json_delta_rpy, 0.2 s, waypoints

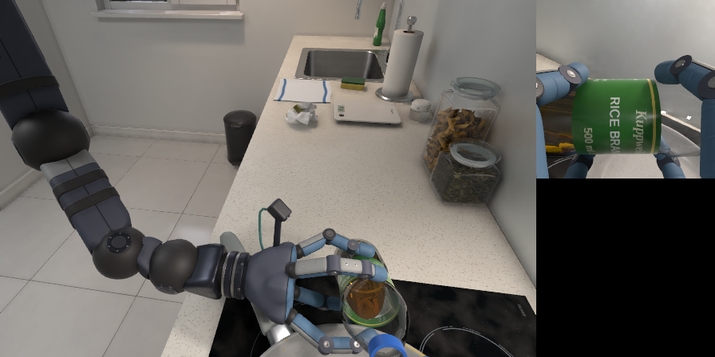R 488 -355 140, 95 -32 0, -30 -91 -29, 86, tips 0 -54 147, 50 -5 146, -4 48 146, -49 2 146. Base. Camera 338 -560 488, 11 79 -60, 99 -15 -1

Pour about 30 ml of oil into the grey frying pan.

{"arm": {"position": {"x": -2.2, "y": -8.0, "z": -1.1}, "rotation": {"roll": 8.8, "pitch": -2.7, "yaw": -0.2}, "grip": 0.47, "thumb": {"thumb_x": 0.0, "thumb_y": 5.4, "thumb_z": -0.4}, "index": {"index_x": -14.0, "index_y": 9.8, "index_z": -2.0}, "middle": {"middle_x": 8.6, "middle_y": -12.2, "middle_z": -2.0}, "ring": {"ring_x": 12.0, "ring_y": -6.0, "ring_z": -2.0}}, "base": {"forward": 0.0, "left": 0.1, "turn_left": 0.0}}
